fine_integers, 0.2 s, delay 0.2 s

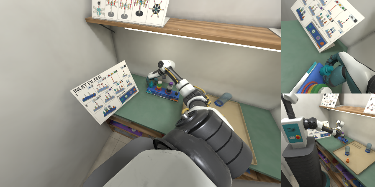R 461 -496 79, -1 0 -100, 80 60 -1, 27, tips 14 26 124, 24 70 126, 6 68 126, -10 41 58, -21 40 53. Base. Head -38 50. Camera 59 -54 669, 49 -39 -78, -62 -79 1
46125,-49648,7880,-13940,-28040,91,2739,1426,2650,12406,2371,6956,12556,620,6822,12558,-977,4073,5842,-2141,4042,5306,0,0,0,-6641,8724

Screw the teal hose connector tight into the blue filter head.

46091,-49539,7898,-22182,-22154,-50,1263,1635,3739,12159,2263,6282,12422,611,6261,12388,-964,4196,5600,-2122,4112,5165,2,1,-2,-6641,8724
